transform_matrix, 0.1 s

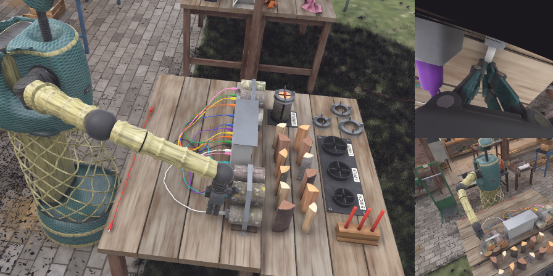R 935 -429 59, -11 -1 -99, 13 -99 0, 6. Base. Camera 1083 -1439 1405, -14 72 -68, 97 23 5
matrix: 0.986 0.125 -0.108 0.935 0.125 -0.992 -0.009 -0.429 -0.108 -0.004 -0.994 0.059; gripper: 0.006
base: 0.000 0.000 0.000

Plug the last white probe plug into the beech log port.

matrix: 0.989 0.125 -0.080 0.936 0.125 -0.992 -0.008 -0.428 -0.080 -0.002 -0.997 0.058; gripper: 0.018
base: 0.000 0.000 0.002
